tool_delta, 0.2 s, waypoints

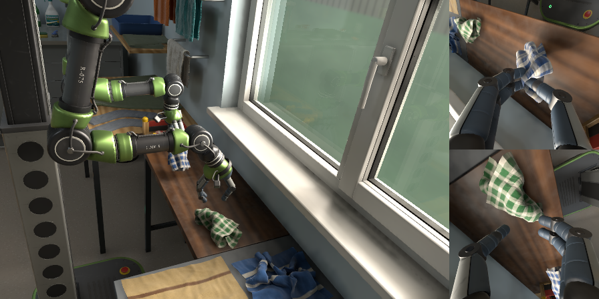R 38 700 947, -1 100 9, -100 0 -9, 47, tips 0 -33 145, 12 32 146, -12 31 147. L -117 685 1265, 32 85 -42, -51 53 68, 0, tips 0 8 145, 12 -6 146, -12 -4 146. Base. Camera 822, 5 48 88, 99 -10 0

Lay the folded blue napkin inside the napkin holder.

R500500500500500500501t500500500i500500501m500500500 L486505462512488482500t500470480i500523487m500523486 B500500500
